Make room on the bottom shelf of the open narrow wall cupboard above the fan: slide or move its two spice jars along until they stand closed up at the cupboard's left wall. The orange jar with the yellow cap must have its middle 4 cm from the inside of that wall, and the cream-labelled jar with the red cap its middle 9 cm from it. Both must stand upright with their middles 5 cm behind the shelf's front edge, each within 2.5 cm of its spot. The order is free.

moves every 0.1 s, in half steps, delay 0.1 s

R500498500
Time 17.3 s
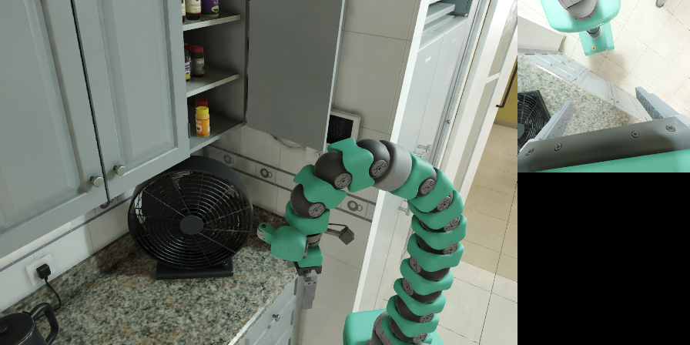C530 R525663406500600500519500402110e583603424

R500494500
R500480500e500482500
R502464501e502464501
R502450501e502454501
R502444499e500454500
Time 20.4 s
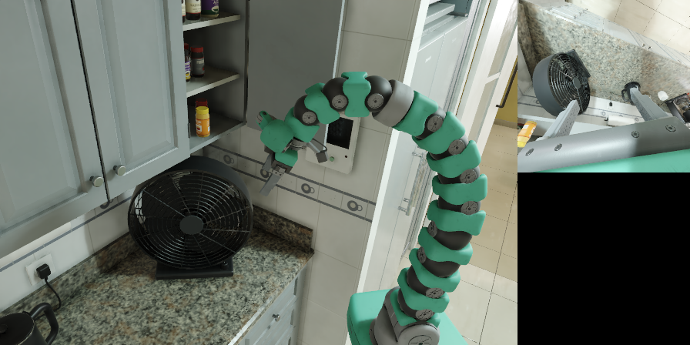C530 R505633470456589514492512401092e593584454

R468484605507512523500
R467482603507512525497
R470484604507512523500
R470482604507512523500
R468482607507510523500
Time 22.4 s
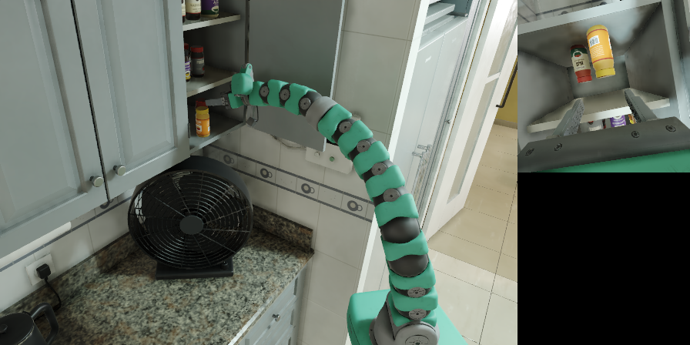C530 R463617570419527552446501416073e559613495

R484496511
hold
hold
hold
hold
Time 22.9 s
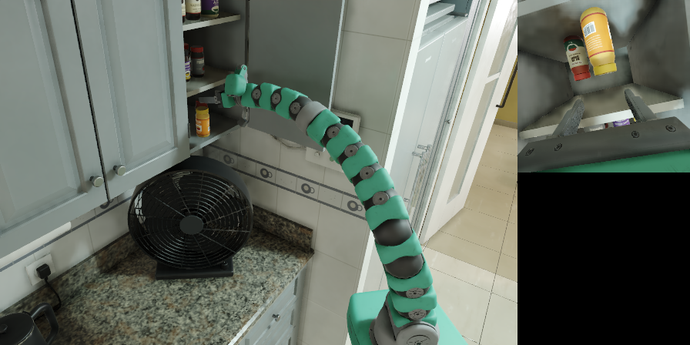C530 R460617572419523555444500417073e556615495

hold
R500496500
hold
R500496500
hold
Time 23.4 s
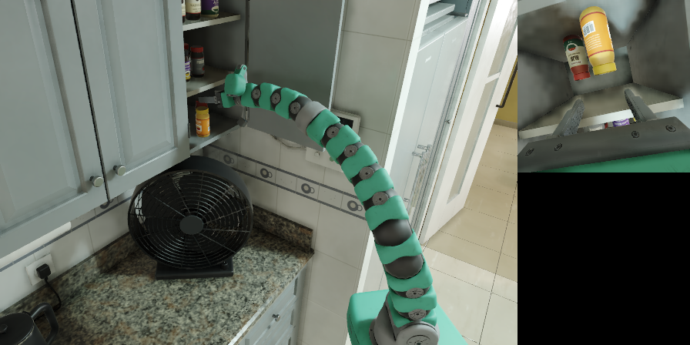C530 R460617572419523555444500417073e555615495

hold
R494512502503500503500
R487526504504500505500
R478544504504500507500
R474548505507500510500
R477546507507500509500
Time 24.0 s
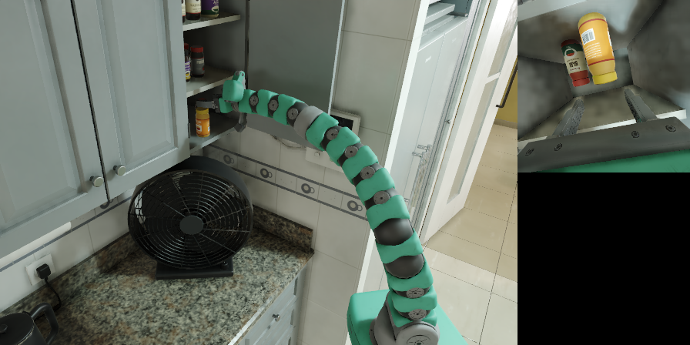C530 R456623573419518555444500417073e555620497

R483536505504500505489
R488520503504500505500
R494514502
R496506501
hold
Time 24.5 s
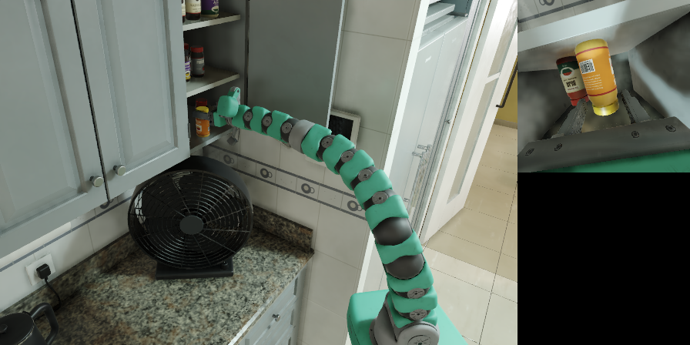C530 R453631574418512556444500417062e553626498

hold
R502496499500500500475
hold
hold
hold
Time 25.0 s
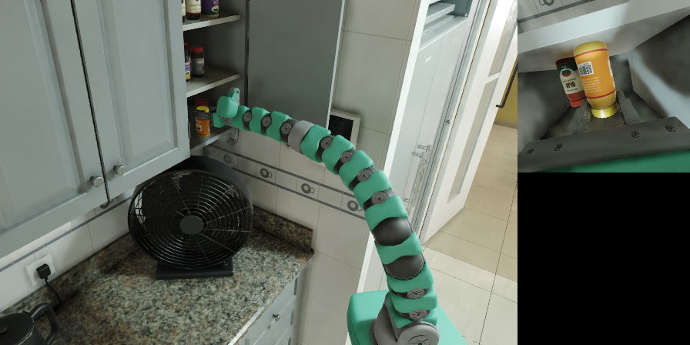C530 R452631574418512556444500417045e553626498

R502496499500500500492
R507488496
R514478492
R513480494501500502500
R505492496
hold
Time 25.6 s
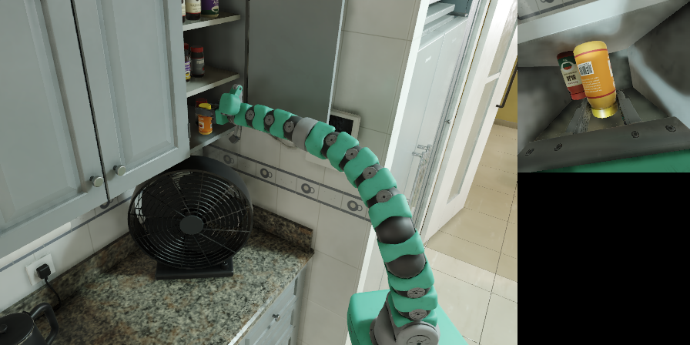C530 R454629573418512556444500417045e556623498

hold
hold
hold
R485498490500496500500
R469496480500492500500
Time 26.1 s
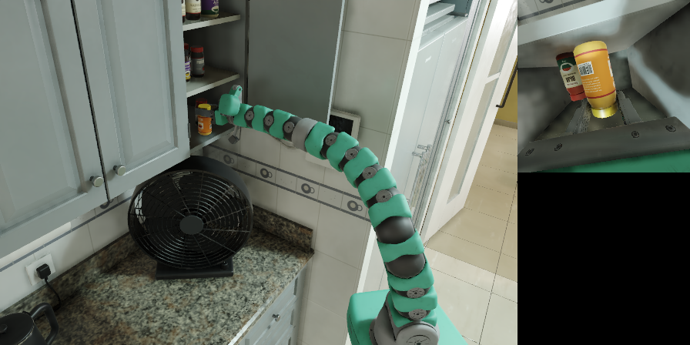C530 R453629572417512555445500417045e555624498

R455498467500488500500
R453502459499486498500
R457504460500488500500
R467502466500490500500
R478502473500492500500
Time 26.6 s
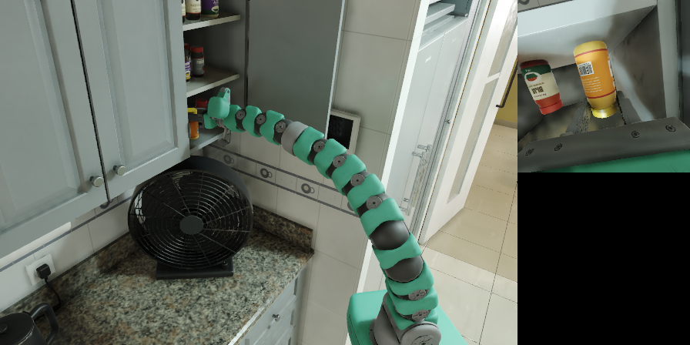C530 R442630563412513546454500411045e547627494

R487502483
R493506490
R499510496500498500510
R502506499500498500505
hold
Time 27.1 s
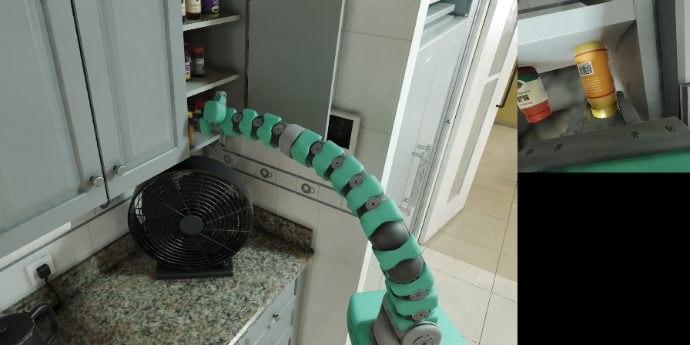C530 R440632560411512543456500410054e546628494

R500498500
hold
hold
hold
hold
R520456490
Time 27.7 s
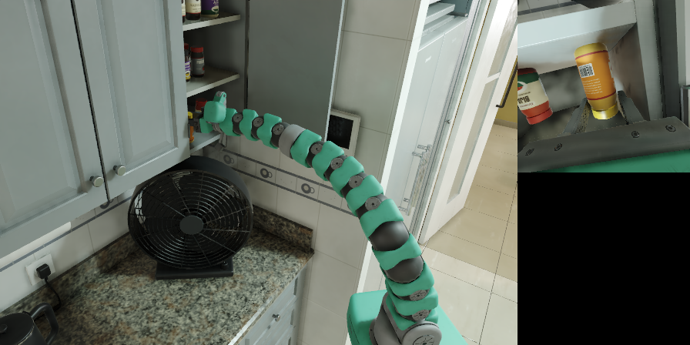C530 R440632560411513543456500410050e546628494

R540420486
R550432508500502500500
R543476540499504498503
R533504563498506499500
R538500574498510499512
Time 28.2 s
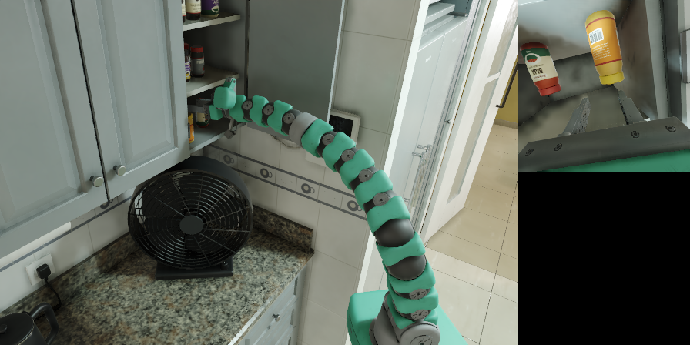C530 R450621566412514546454500411053e552622495

R529502579499510496500e466522518
R516502579499512496507e458520527
R509502576499512498500e464520533
R506504565499510498503e473516537
R510502555499508498500e478518533
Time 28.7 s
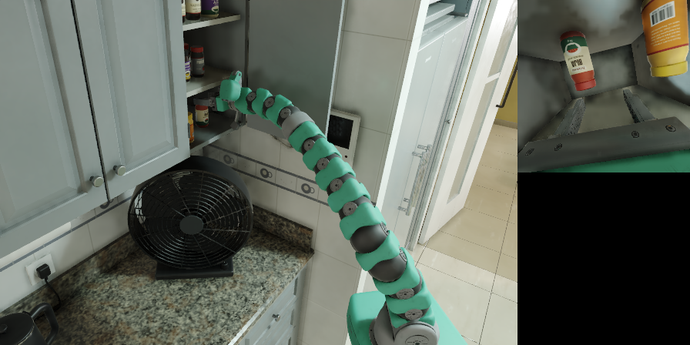C530 R454623585417517553446500416072e542627503

R508500541500506500500e479522527
R502502522
R503498510500502500500
R502496501
hold
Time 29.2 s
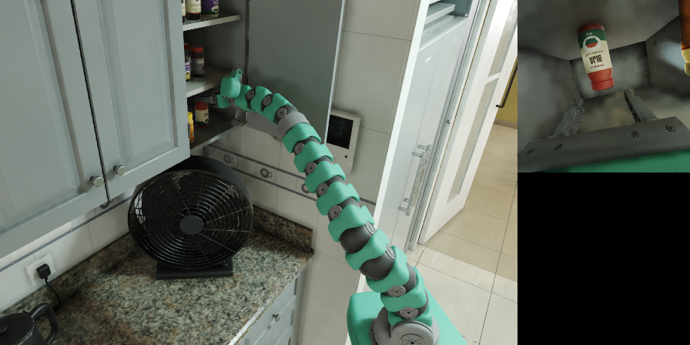C530 R454623591419518556444500417072e539631506

hold
R495506505501500502500
R485520513501500504500
R476530519504500505500
R476528517504500505490
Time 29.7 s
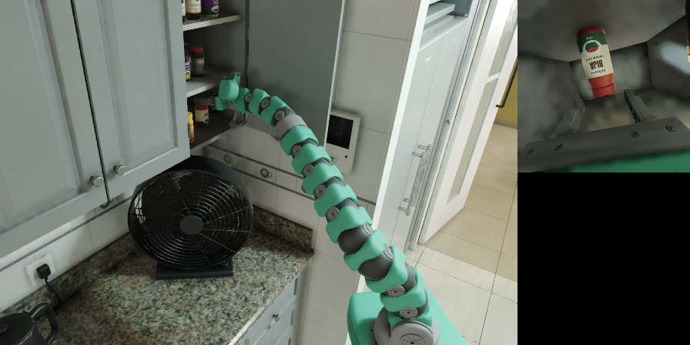C530 R451627593418515556444500417072e536635508

R483522513504500505500
R488518510
R493506504
R499500502501500502500
hold
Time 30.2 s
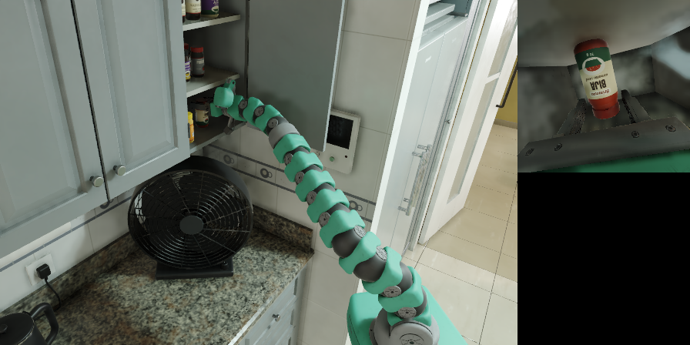C530 R448632595418512556444500417062e533641510

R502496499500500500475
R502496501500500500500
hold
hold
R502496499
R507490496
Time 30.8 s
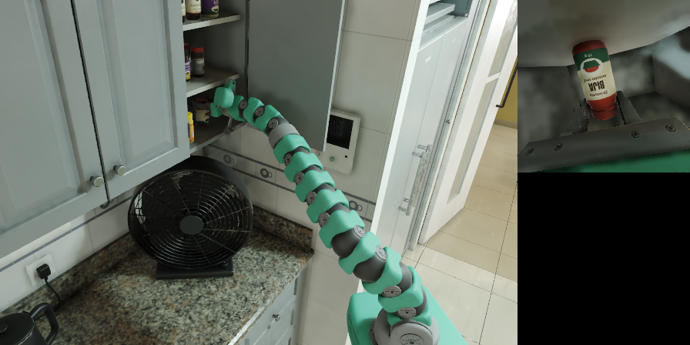C530 R448632595418512556444500417045e533641510

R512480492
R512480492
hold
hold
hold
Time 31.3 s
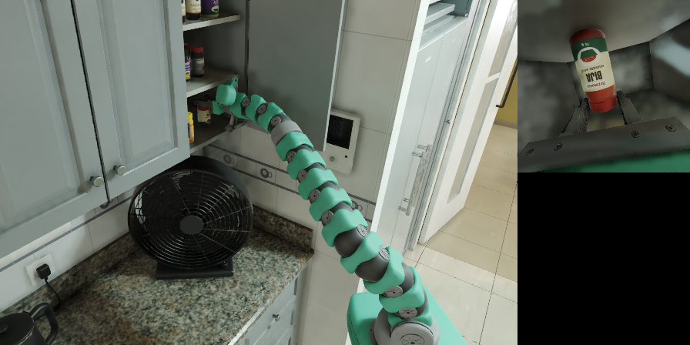C530 R450629594418512556444500417047e535639509

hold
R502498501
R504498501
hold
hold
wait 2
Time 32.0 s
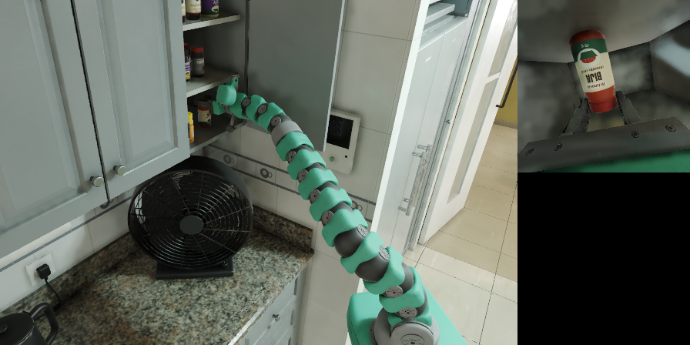C530 R450629594418512556444500417045e535638509

R501498502e507488504
R500498500e520470505
Re526464505
R501496498e523468506
Re521472507
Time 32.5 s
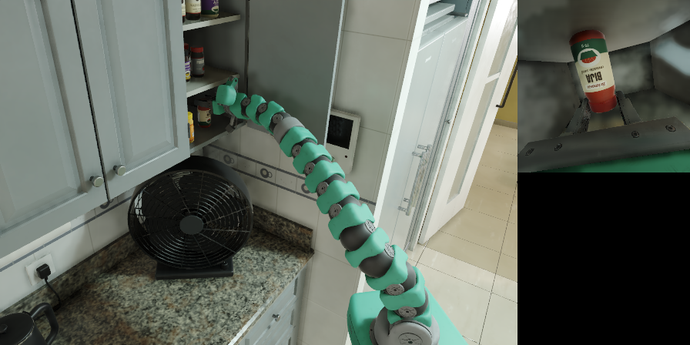C530 R450629595418512556444500417045e539632510

R501496498e518476505
Re514480506
R502496499e510484505
Re509486504
hold
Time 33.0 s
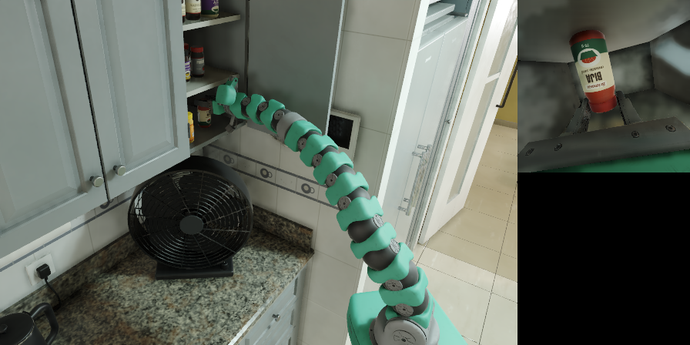C530 R450629594418512556444500417045e543627511

Re507488504
hold
R502496501
Re505492503
hold
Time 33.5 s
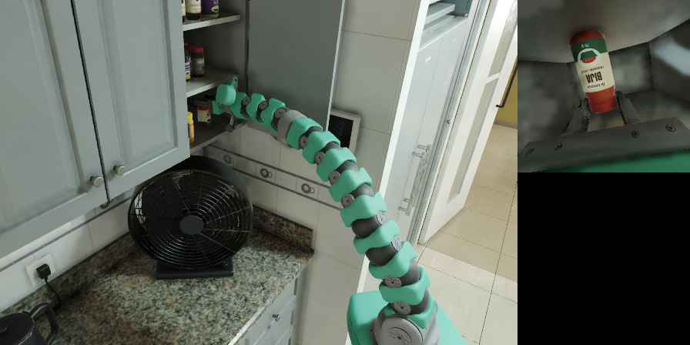C530 R449629594418512556444499417045e544625512

hold
hold
R500498500502500499500
hold
hold
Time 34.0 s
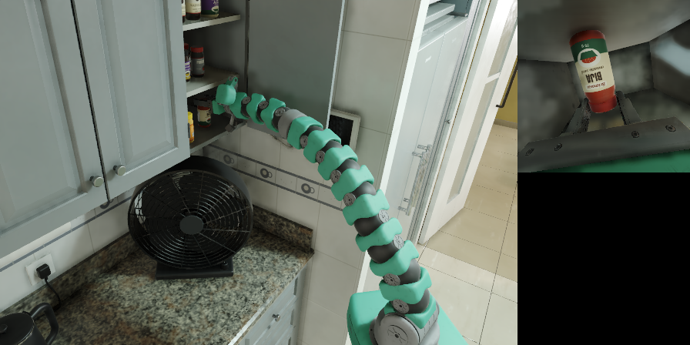C530 R450629594418512556444500417045e544625512

R507496479500498500500
R513494457
R509496431498496501500
R501502423498494501500
R496506426
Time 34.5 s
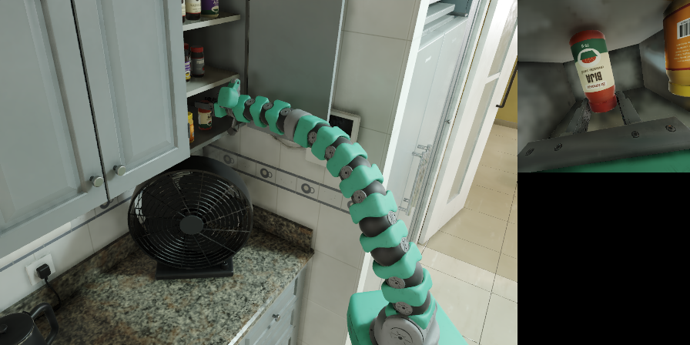C530 R451629583416511553446500416045e550619504

R493504440499496498500
R492506457
R493504475499498498500
R494510487500498500500
R496514495500498500510
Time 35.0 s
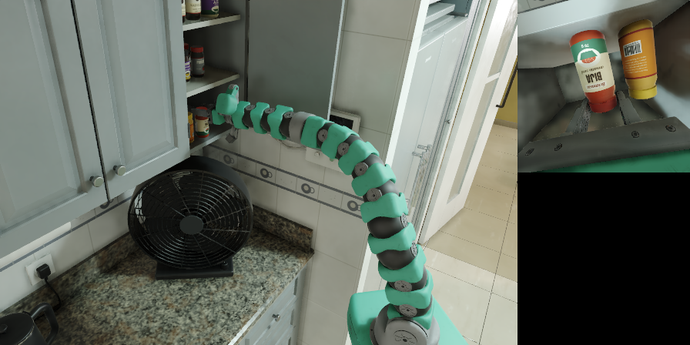C530 R450629573415511552448500415045e553617499

R497516497498498499505
hold
hold
hold
R502498499500500500500
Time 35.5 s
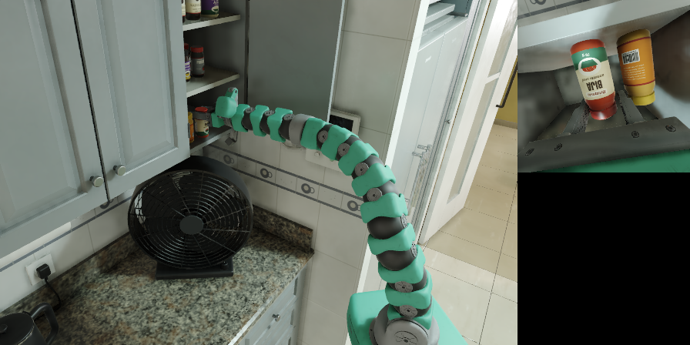C530 R450631572415512551448500414050e553618500

hold
hold
R500496500
hold
R504496499
R522498490
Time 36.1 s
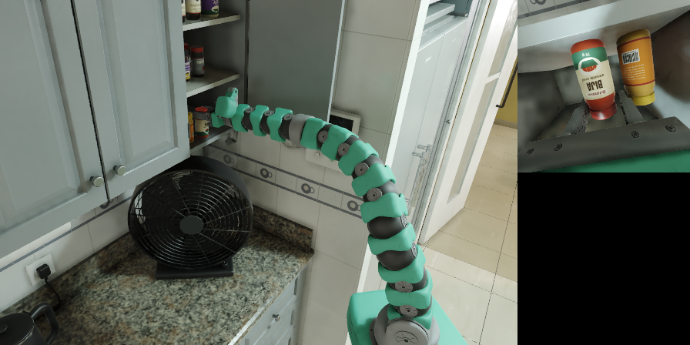C530 R450632572415512551448500414050e553618500

R541498476500500500508
R565498458498500499500
R584496451496500495540
R588494450495500489500
R582496458492498486500
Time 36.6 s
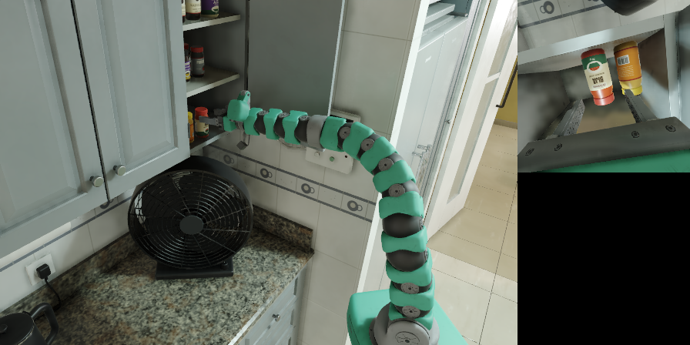C530 R465631563415514551448500414090e573611495

R574502466491500482520
R567502472489500482500
R553504481491500484500
R525506493
R509500502497500497500
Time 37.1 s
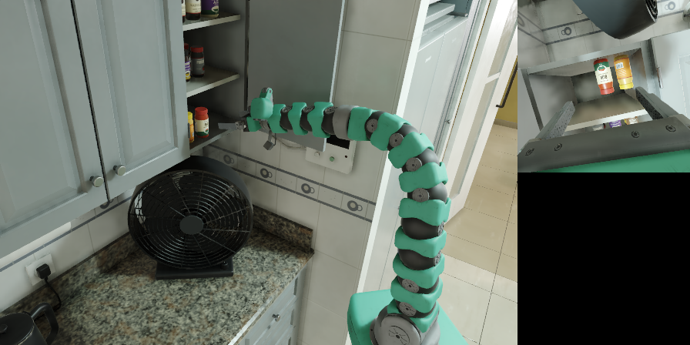C530 R481632556418528550448501414110e580600483

R501498502
hold
hold
hold
hold
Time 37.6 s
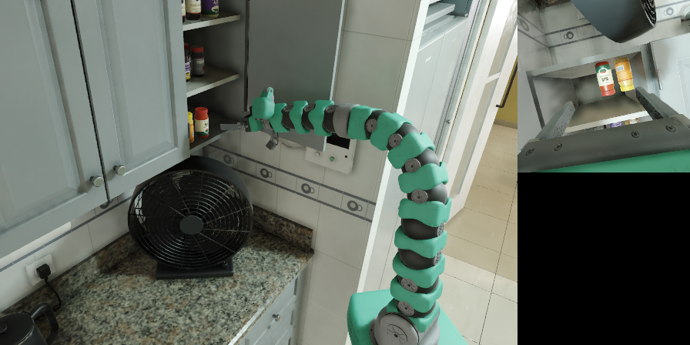C530 R481632556418529549448500414110e579600483

hold
hold
hold
hold
hold
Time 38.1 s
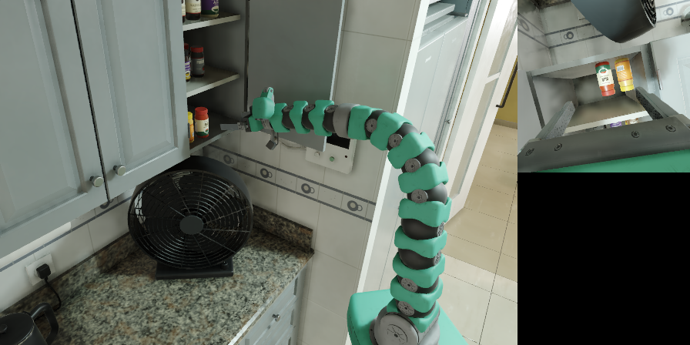C530 R481632556418529549448500414110e579600483

done
